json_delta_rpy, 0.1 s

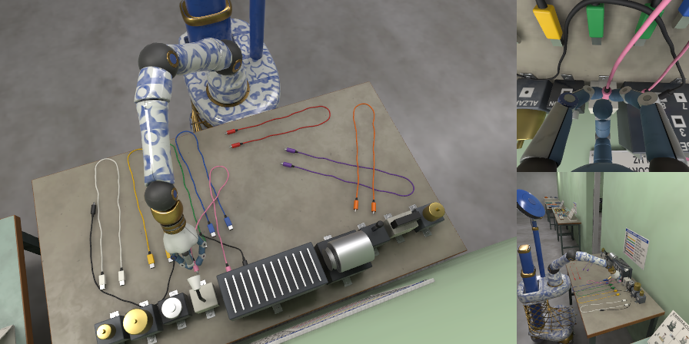R 653 -280 65, 55 3 -84, 36 89 27, 14, tips 0 -7 145, 10 13 142, 18 -10 95. Base. Camera 858 -187 1086, -37 15 -92, 33 94 2

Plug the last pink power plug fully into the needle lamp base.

{"arm": {"position": {"x": 7.0, "y": 0.7, "z": -6.5}, "rotation": {"roll": 0.0, "pitch": -0.2, "yaw": 0.6}, "grip": 0.00}}
